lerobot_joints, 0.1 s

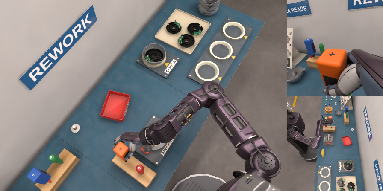R joints 85 28 -72 117 53 -62 106, 479 112 241, -4 73 -68, 100 6 1, 37, tips 12 13 105, 18 63 106, 3 63 105, -10 63 102, -24 60 91. Torso joints 589. Base. Camera 254 181 1177, 31 -30 -91, -76 -65 -4
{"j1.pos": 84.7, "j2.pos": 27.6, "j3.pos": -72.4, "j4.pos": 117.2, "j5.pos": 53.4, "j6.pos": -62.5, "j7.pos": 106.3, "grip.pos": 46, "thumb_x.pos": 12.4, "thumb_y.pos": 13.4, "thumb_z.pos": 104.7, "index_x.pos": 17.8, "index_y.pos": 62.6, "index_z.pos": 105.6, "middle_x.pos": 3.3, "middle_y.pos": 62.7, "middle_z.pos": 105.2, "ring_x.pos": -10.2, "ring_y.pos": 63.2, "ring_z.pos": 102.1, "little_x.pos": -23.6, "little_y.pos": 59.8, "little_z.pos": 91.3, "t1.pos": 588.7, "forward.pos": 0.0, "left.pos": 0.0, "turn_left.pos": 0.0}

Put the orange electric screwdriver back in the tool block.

{"j1.pos": 84.4, "j2.pos": 26.4, "j3.pos": -72.7, "j4.pos": 116.2, "j5.pos": 52.5, "j6.pos": -62.5, "j7.pos": 106.5, "grip.pos": 27, "thumb_x.pos": 14.3, "thumb_y.pos": 38.4, "thumb_z.pos": 98.7, "index_x.pos": 17.8, "index_y.pos": 50.9, "index_z.pos": 103.2, "middle_x.pos": 3.3, "middle_y.pos": 53.7, "middle_z.pos": 103.2, "ring_x.pos": -10.2, "ring_y.pos": 60.2, "ring_z.pos": 102.1, "little_x.pos": -23.0, "little_y.pos": 58.4, "little_z.pos": 91.2, "t1.pos": 588.8, "forward.pos": 0.0, "left.pos": 0.0, "turn_left.pos": 0.0}
